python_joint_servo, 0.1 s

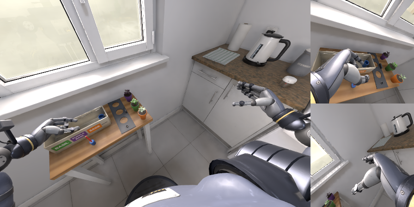R joints -44 19 76 135 101 -45 36, 307 -465 295, 78 56 -26, 61 -76 20, 96, tips 15 -12 123, 21 106 124, 4 106 125, -13 107 122, -28 104 102. L joints 0 31 15 128 58 -73 58, 480 235 175, 22 -80 -55, -93 -34 13, 26, tips 15 -16 124, 16 -71 125, 6 -44 74, -10 -40 66, -22 -39 59. Torso joints 661. Base. Camera 124 -27 590, 63 -23 -75, -34 -94 0
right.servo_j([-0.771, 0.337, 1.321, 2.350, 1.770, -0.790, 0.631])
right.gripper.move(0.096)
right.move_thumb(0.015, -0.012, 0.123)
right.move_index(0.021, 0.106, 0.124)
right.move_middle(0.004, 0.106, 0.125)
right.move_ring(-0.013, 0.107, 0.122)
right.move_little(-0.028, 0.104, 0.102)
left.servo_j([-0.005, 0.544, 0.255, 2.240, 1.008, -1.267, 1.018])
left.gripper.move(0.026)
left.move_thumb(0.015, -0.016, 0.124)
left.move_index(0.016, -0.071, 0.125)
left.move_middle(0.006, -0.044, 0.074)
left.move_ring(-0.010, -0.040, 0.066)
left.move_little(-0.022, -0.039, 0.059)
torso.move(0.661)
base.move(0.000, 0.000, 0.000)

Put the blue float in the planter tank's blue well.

right.servo_j([-0.771, 0.337, 1.321, 2.351, 1.768, -0.789, 0.632])
left.servo_j([-0.143, 0.567, 0.302, 2.264, 0.989, -1.196, 0.854])
left.gripper.move(0.023)
left.move_thumb(0.015, -0.019, 0.125)
left.move_index(0.015, -0.073, 0.126)
left.move_middle(0.006, -0.044, 0.075)
left.move_ring(-0.010, -0.040, 0.067)
left.move_little(-0.021, -0.039, 0.059)
